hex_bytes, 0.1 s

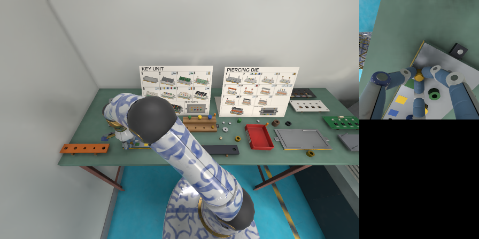R -257 649 347, 0 100 0, 4 0 100, 11, tips 0 -14 146, 12 7 146, -11 6 146. Base. Camera 687, 0 79 61, 100 0 0

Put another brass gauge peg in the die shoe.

800800800800800800FFF8007D680F82E81E81A7CA815821800800800
